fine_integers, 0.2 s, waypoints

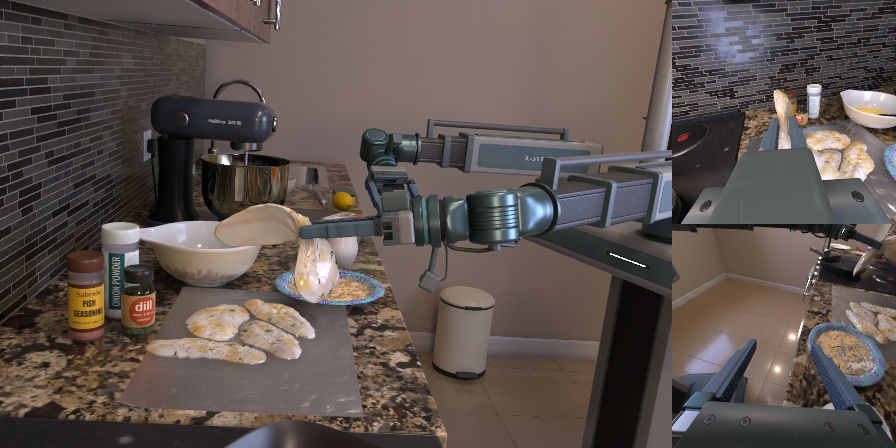R 522 -112 137, 10 87 -48, 99 -12 0, 80. L 879 279 208, 85 -50 -18, -51 -86 0, 14. Camera 1193 1078 419, -39 -89 -23, -92 38 7
52207,-11205,13725,-16714,-14829,-9929,8000,87861,27859,20815,21031,-5708,17587,1404

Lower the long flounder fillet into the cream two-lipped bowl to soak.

52197,-11212,13722,-16703,-14824,-9941,8000,87427,26820,21059,20830,-5821,17644,1222
